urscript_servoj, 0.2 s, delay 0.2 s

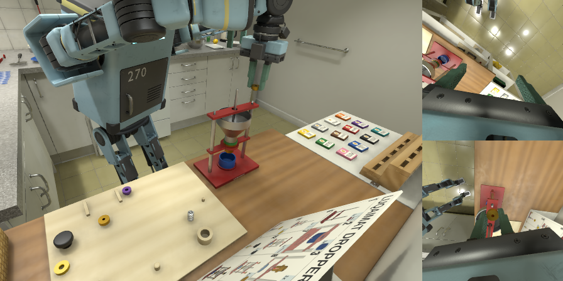R joints 126 4 -99 52 -68 98 -37, 561 -40 286, 0 0 -100, 100 -9 0, 25. L joints 122 40 -70 105 113 -115 73, 390 190 349, 0 0 -100, 0 100 0, 110. Torso joints 491. Base. Camera 730 -638 488, -37 74 -56, 87 49 6
servoj([2.1959, 0.0676, -1.7364, 0.9097, -1.1839, 1.7045, -0.6483]) # right
rq_move(197) # right
servoj([2.1224, 0.6966, -1.2292, 1.8391, 1.9775, -2.0069, 1.2780]) # left
rq_move(0) # left
set_torso([0.491])
set_base([0.000, 0.000, 0.0000])

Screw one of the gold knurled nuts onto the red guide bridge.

servoj([2.1659, 0.0882, -1.7449, 0.9642, -1.2015, 1.6619, -0.6303]) # right
rq_move(215) # right
